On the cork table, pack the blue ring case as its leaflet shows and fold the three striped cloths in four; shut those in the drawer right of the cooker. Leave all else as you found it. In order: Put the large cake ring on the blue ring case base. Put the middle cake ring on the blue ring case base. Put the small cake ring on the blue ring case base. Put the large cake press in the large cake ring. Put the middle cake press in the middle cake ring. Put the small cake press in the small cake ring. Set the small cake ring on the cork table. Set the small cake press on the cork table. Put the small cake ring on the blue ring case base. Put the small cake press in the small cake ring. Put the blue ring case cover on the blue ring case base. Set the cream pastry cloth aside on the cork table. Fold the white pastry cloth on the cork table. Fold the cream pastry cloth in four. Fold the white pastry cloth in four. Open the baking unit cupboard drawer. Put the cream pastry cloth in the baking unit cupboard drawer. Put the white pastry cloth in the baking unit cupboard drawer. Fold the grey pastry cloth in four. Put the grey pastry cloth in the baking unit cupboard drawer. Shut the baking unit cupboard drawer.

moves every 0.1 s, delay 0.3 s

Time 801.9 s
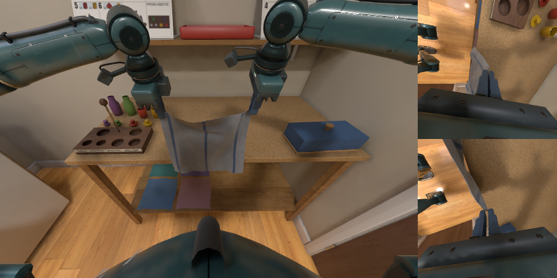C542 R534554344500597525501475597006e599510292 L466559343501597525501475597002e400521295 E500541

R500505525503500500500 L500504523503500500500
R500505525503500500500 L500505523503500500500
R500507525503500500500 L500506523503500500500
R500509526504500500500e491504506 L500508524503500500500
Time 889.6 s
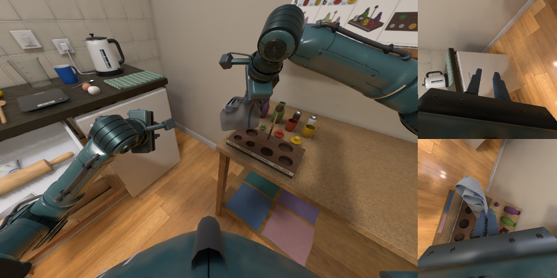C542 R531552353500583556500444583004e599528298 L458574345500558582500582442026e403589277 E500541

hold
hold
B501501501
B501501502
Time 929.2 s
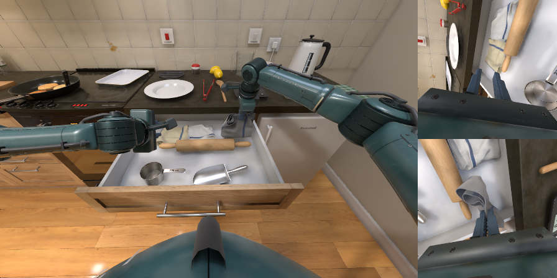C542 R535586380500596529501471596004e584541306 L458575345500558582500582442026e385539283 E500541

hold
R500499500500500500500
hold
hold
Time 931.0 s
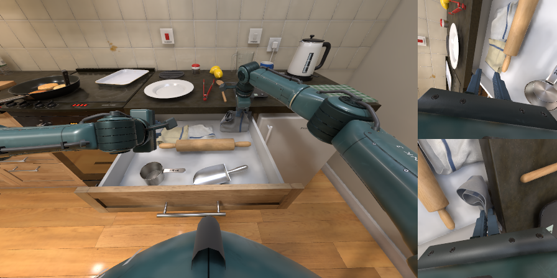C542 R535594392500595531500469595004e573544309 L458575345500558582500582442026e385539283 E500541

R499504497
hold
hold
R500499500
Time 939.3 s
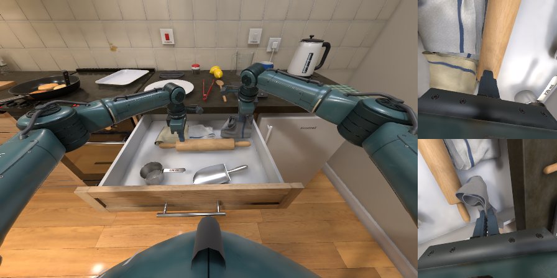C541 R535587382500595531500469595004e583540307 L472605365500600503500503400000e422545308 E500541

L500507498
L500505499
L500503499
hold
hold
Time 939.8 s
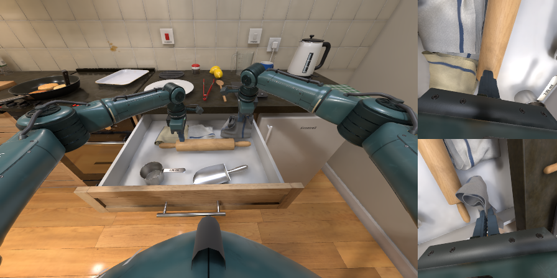C541 R535588382500595531500469595004e584540307 L472605365500600503500503400000e422545308 E500541

R500500493502500500500
R500500487504500500500
R500501484505500500500
R500501484505500500500
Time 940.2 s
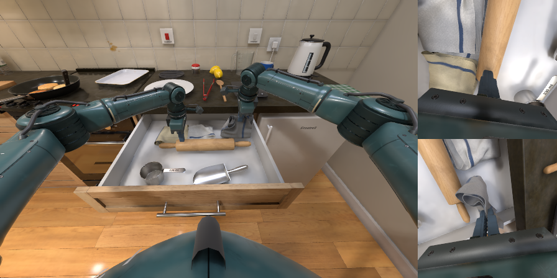C542 R535587381500595531500469595004e584540307 L472605365500600502500502400000e422545308 E500541

R500501484504499499500
R500501484504499499500
R500502485504500500500
R500503486504500500500
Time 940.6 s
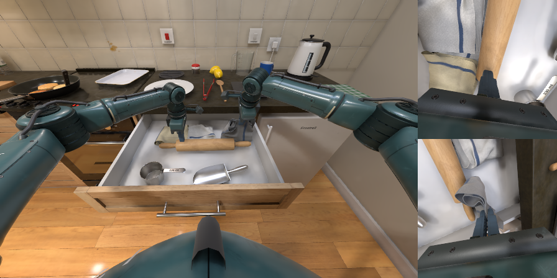C542 R535588374500593538501462593004e591541304 L472605365500600502500502400000e422545308 E500541

R500503487504500500500
R500503487504500500500
R500503487504500500500
R499503488504500500500
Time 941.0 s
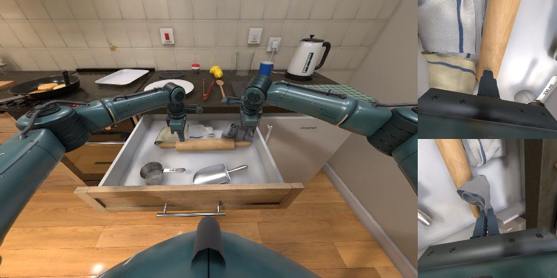C542 R535588368500590543500457590004e596542301 L472605365500600502500502400000e422545308 E500541

R500503489503500500500
R500504490503500500500
R500505491503500500500
R500505492503500500500
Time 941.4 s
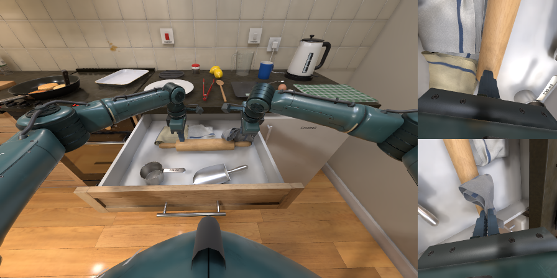C542 R535590362500587549500451587004e601543298 L472605365500600502500502400000e422545308 E500541

R500504492503500500500
R500503492503500500500
hold
R500501499
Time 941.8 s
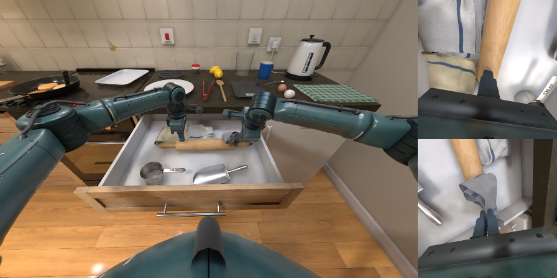C542 R535591359500585552500448585004e603545297 L472605365500600502500502400000e422545308 E500541

hold
hold
hold
hold
hold
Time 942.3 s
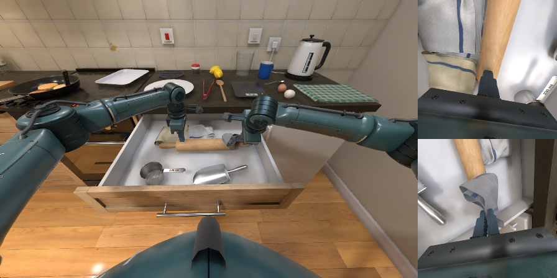C542 R535592357500584554500446584004e604545296 L472605365500600502500502400000e422545308 E500541

hold
R500500500501500500500
hold
R500502502
R500505505501500500500
R500507506
R500508506502500500500
R500507507
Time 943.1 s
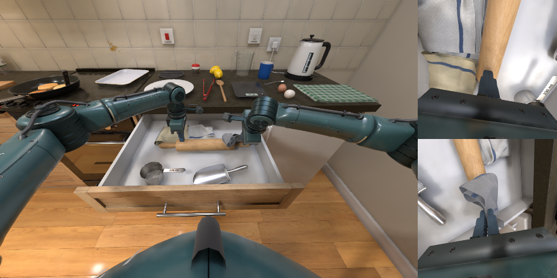C542 R535592357500584555500445584004e604546296 L472605365500600502500502400000e422545308 E500541

R500506508502500500500
R500506509
R500505509
R500504510501500500500
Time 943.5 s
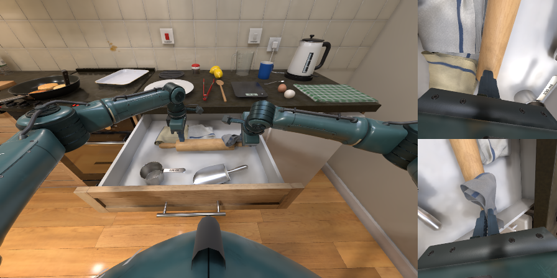C542 R535595360500583556501444583004e603547296 L472605365500600502500502400000e422545308 E500541

R500503511502500500500
R500502511
R500502511
R500503511
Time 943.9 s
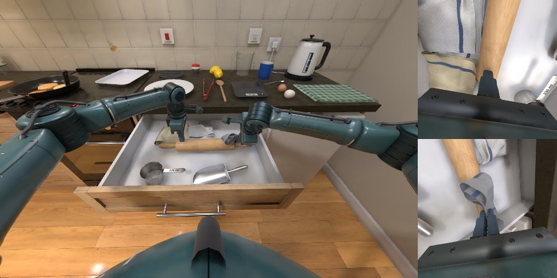C542 R535597364500582557501443582004e602548297 L472605365500600502500502400000e422545308 E500541

R500503511
R500503511
R499504511
R500505511499499500500
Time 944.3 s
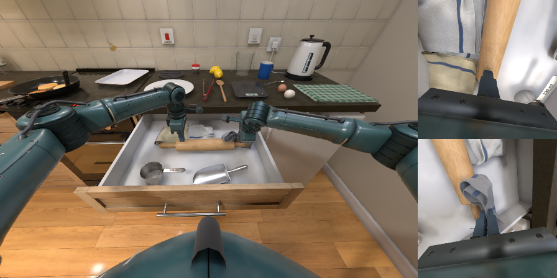C542 R535598368500581558501442581004e600549298 L472605365500600502500502400000e422545308 E500541

R500505511e494496504
R500505510499500500500e493499504
R500505509e493501504
R500507508498500500500
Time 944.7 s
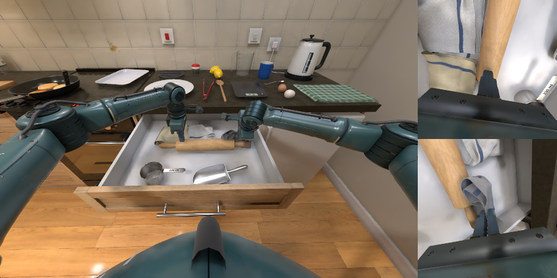C542 R535600373500582558500442582004e598550299 L472605365500600502500502400000e422545308 E500541

R500507508498500500500
R500507507497500500500
R500507507497500500500
R500506506
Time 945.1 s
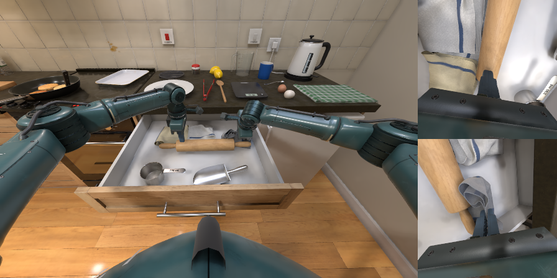C541 R535603377500583556500444583004e596550301 L472605365500600502500502400000e422545308 E500541

hold
hold
hold
hold
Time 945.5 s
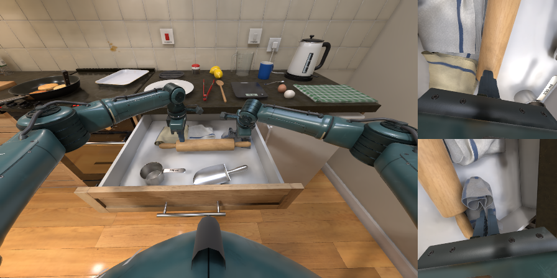C542 R535605379500585553500447585004e593551302 L472605365500600502500502400000e422545308 E500541

hold
R500498505
R500495510
R500494513
R500494513
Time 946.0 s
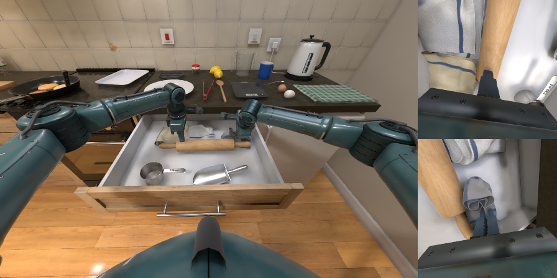C541 R535605380500585553500447585004e593551302 L472605365500600502500502400000e422545308 E500541

R500493512
R500492511
R500491510499500500500
R500489508498500500500
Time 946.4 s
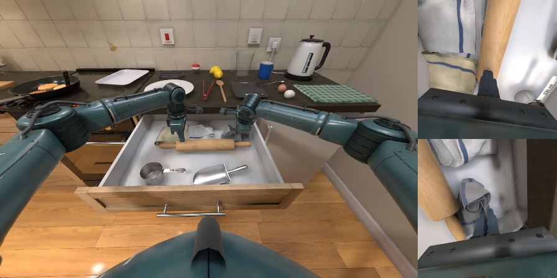C542 R535602385500585553500447585004e589550304 L472605365500600502500502400000e422545308 E500541

R500488507497500500500
R500487506497500500500
R499486505497500500500
R500486504497500500500
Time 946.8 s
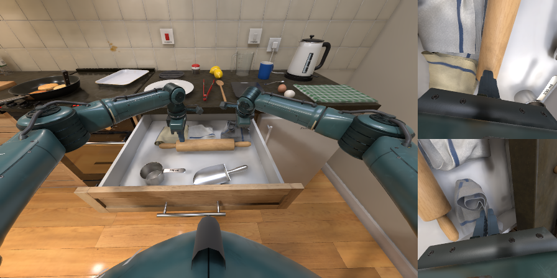C542 R535598389500586550500450586004e586548305 L472605365500600502500502400000e422545308 E500541

R500485502497500499500
R500484500497500500500
R500483498497500500500
R500483496496500500500
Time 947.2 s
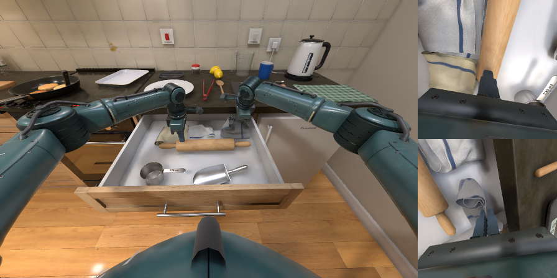C542 R535592390500589546500454589004e583544307 L472605365500600502500502400000e422545308 E500541

R500482496497500500500
R500484497497500500500
R500491498
hold
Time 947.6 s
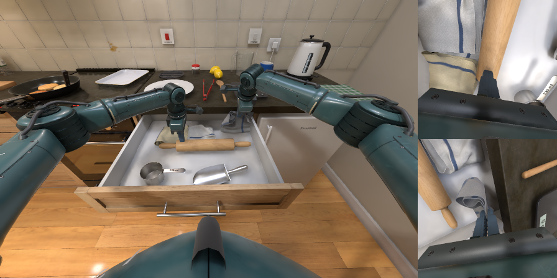C542 R535585389500590543500457590004e582542307 L472605365500600502500502400000e422545308 E500541

R500501500
hold
hold
hold
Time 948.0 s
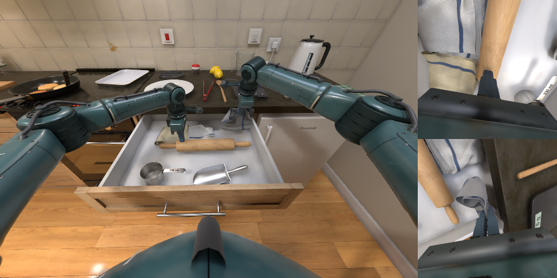C542 R535582388500591541500459591004e582539307 L472605365500600502500502400000e422545308 E500541

hold
hold
hold
hold
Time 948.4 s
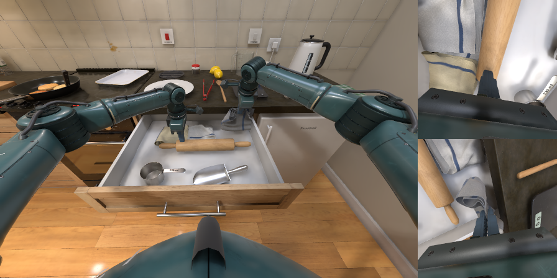C542 R535582389500591541500459591004e582539307 L472605365500600502500502400000e422545308 E500541

hold
hold
hold
hold
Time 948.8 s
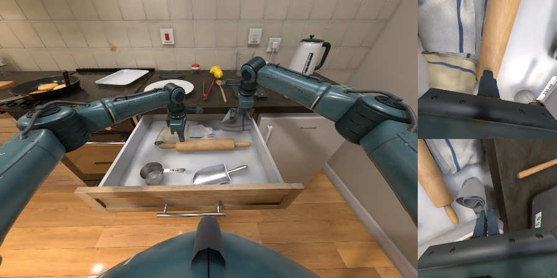C542 R535582388500591541500459591004e582539307 L472605365500600502500502400000e422545308 E500541

hold
hold
hold
hold
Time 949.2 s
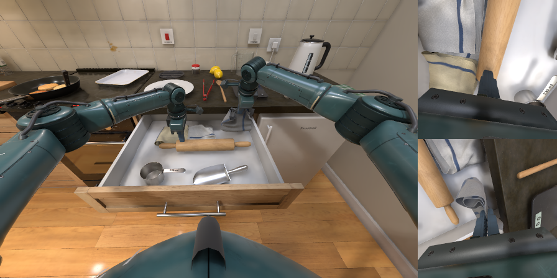C542 R535582388500591541500459591004e582539307 L472605365500600502500502400000e422545308 E500541

hold
hold
hold
hold
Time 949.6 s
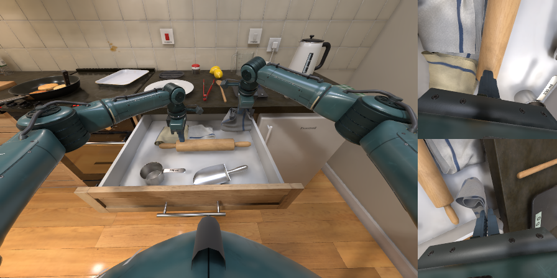C542 R535582388500591541500459591004e582539307 L472605365500600502500502400000e422545308 E500541

hold
hold
hold
hold
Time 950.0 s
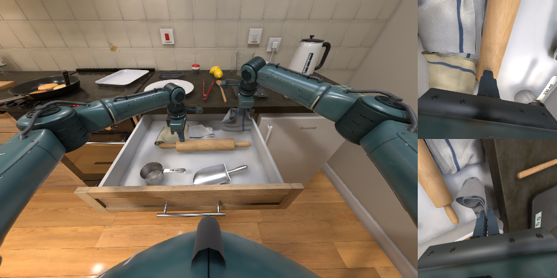C542 R535582388500591541500459591004e582539307 L472605365500600502500502400000e422545308 E500541

hold
hold
hold
hold
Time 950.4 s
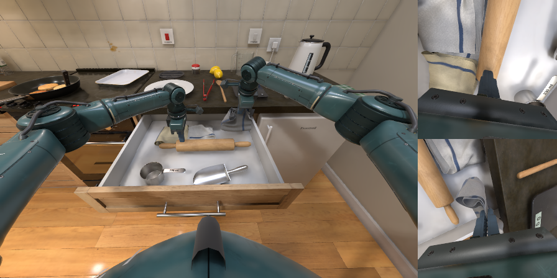C542 R535582388500591541500459591004e582539307 L472605365500600502500502400000e422545308 E500541

hold
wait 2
L500497499
L500490499
L501484498
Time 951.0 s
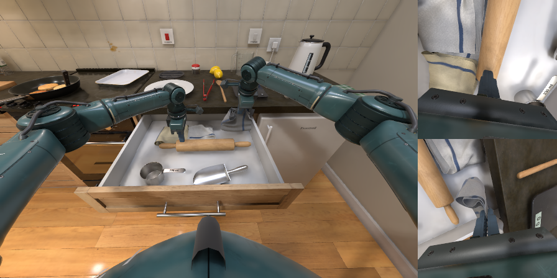C542 R535582388500591541500459591004e582539307 L472605365500600502500502400000e422545308 E500541

L501483495
L500482491
L501480487
L502479483501500500500
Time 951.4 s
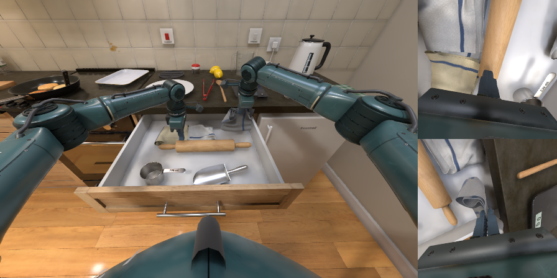C542 R535582388500591541500459591004e582539307 L472601364500600502500502400000e421543307 E500541

L502479481
L501481479501500500500
L502483477
L503486474
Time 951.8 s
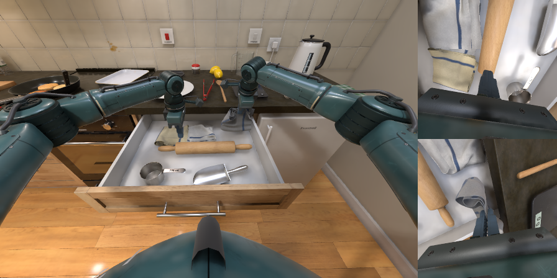C542 R535582388500591541500459591004e582539307 L473593359500600503500503400000e417540306 E500541

L503490472e488492494
L503494470
L504496468500500500500
L504497467
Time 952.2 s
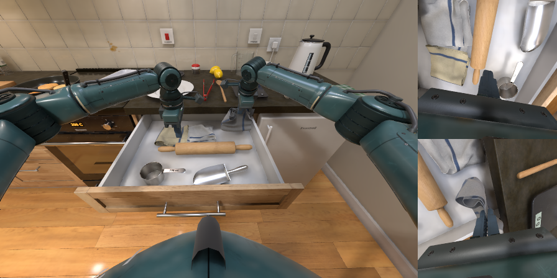C542 R535582388500591541500459591004e582539307 L474585347500600504500504400000e411536303 E500541

L504497468
L503497468
L503497468
L503498469
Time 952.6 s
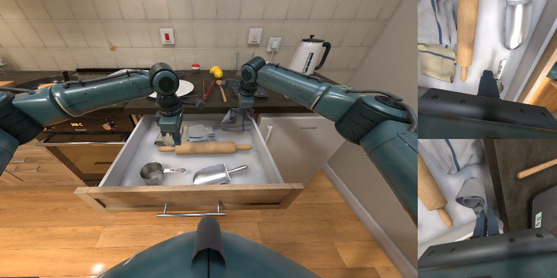C542 R535582388500591541500459591004e582539307 L475584335500600504500504400000e407535301 E500541

L504500471
L504504475
L504507478e498498499
L503509480e498499499
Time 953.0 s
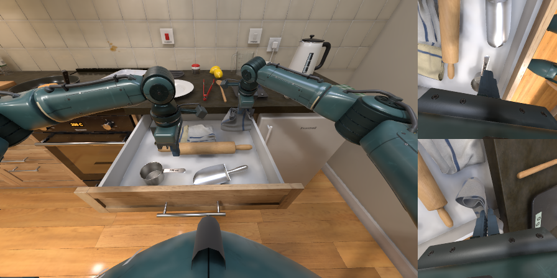C542 R535582388500591541500459591004e582539307 L476582320500600504500504400000e404535299 E500541

L503510483500500500500e498505500
L502507490e499504500
Re500496500 Le499500500
L500500500
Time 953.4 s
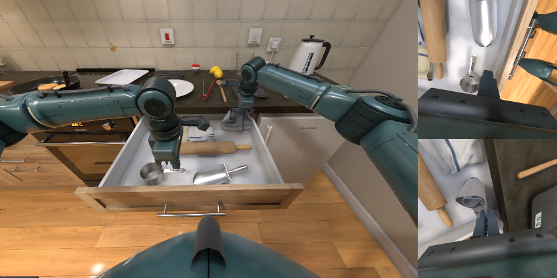C542 R535582388500591541500459591004e582539307 L478585310500600503500503400000e403535299 E500541

hold
hold
hold
hold
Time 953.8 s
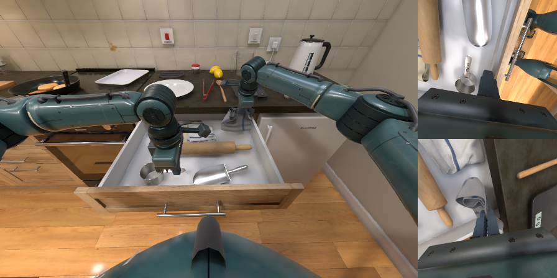C542 R535582388500591541500459591004e582538307 L478587309500600503500503400000e403535299 E500541

hold
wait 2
L500506499
L500513499
L500516499499500500500
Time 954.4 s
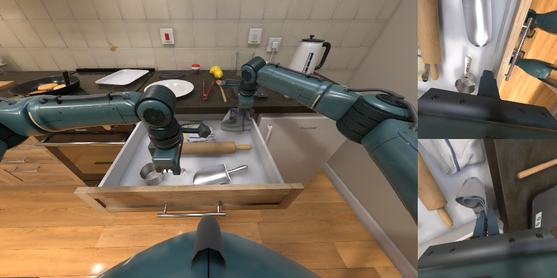C542 R535582388500591541500459591004e582538307 L478587309500600503500503400000e403536299 E500541

L500515499
L500513498499500500500
L500512497
L500509496
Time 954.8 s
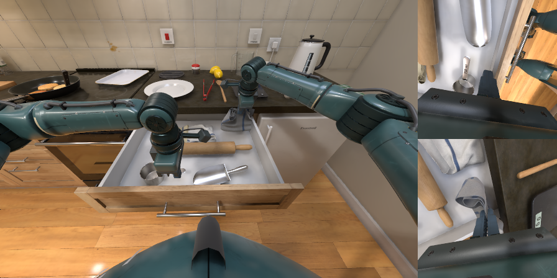C542 R535582388500591541500459591004e582538307 L478591308500600503500503400000e403538299 E500541

L500505496
L500502496
L500500495
L500500495
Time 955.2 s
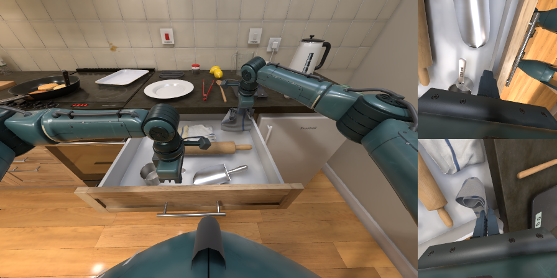C542 R535582388500591541500459591004e582538307 L478596307500600502500502400000e403541299 E500541

L500500495
L500500496
L500500496
L500500496
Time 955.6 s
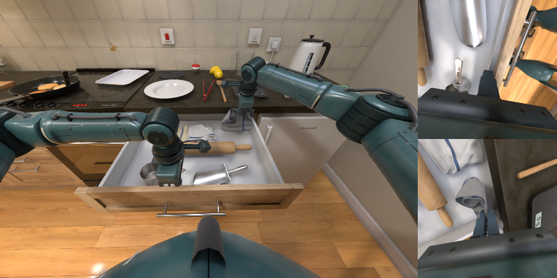C542 R535582388500591541500459591004e582538307 L478597305500600502500502400000e403541299 E500541

L500500495
L500500495
L500500495
L500500495
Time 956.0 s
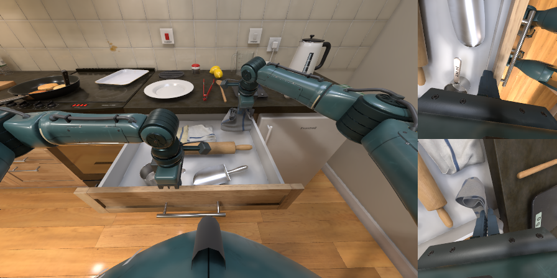C542 R535582388500591541500459591004e582538307 L478597304500600502500502400000e403541299 E500541

L500500495
L500500495
L500500495
L500500495
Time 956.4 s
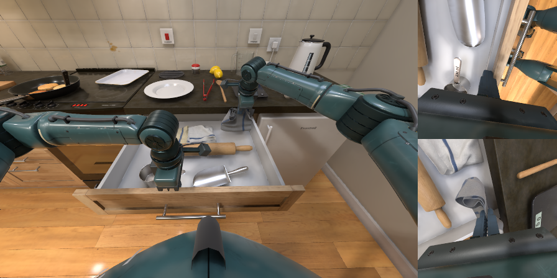C542 R535582388500591541500459591004e582538307 L478597302500600502500502400000e403541299 E500541

L500500495
L500500496
L500500497
hold
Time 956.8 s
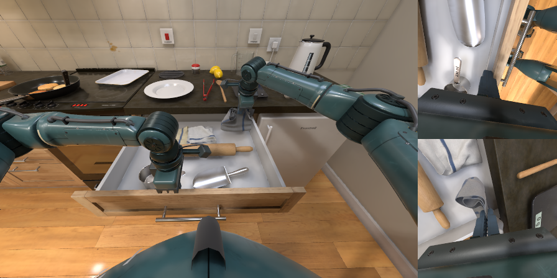C542 R535582388500591541500459591004e582538307 L478597301500600502500502400000e403541299 E500541

hold
L500500497
L500500496
L500500495
L500500495
L500500495
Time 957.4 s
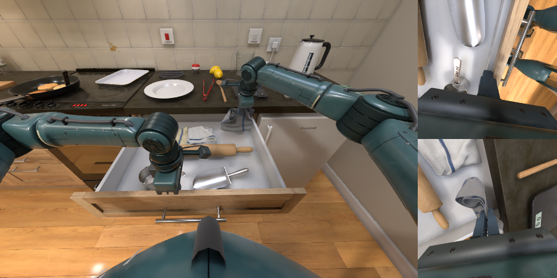C542 R535582388500591541500459591004e582538307 L478597300500600502500502400000e403541299 E500541

L500500495
L500500495
L500500496
L500500497
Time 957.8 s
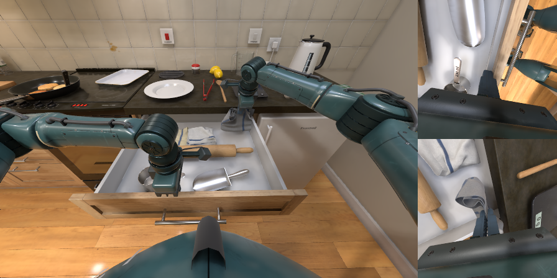C542 R535582388500591541500459591004e582538307 L478597299500600502500502400000e403541299 E500541

hold
hold
R500502505
R500504510501500500500
R500506513 L500500498
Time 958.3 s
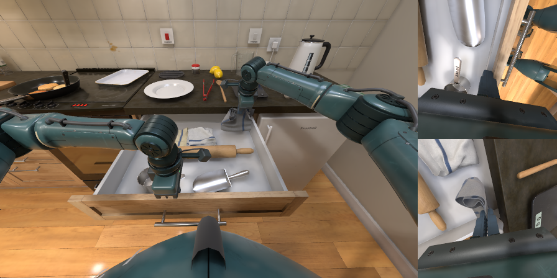C542 R535582388500591541500459591004e582538307 L478597298500600502500502400000e403541299 E500541

R501506513502500500500
R500506513
R500506512502500500500
R499507507
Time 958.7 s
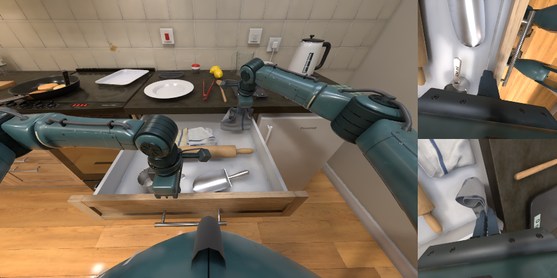C542 R535584393500591542500458591004e578540308 L478597298500600502500502400000e403541299 E500541

R500508503
R500510501
R500512501
R500512501
